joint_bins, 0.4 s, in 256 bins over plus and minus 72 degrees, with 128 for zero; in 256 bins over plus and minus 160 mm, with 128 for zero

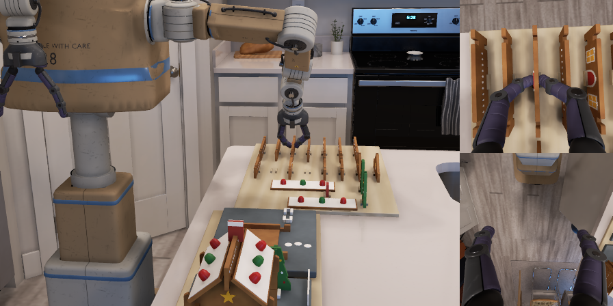R joints 126 -13 -106 79 -73 39 92, 347 7 290, 0 0 -100, 0 100 0, 126, tips 0 -74 146, 0 74 147. L joints 87 81 130 106 26 -11 1, -260 559 41, -47 1 -88, 1 100 0, 2, tips 0 10 145, 0 -9 146. Torso joints 652. Base. Camera 1588 616 604, -94 -13 -30, -13 99 -2

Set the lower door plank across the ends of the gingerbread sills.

128 128 128 128 128 128 128 255 128 128 128 128 128 128 133 122 109 134 142 128 126 0 128 128 128 128 128 128 127 128 128 128
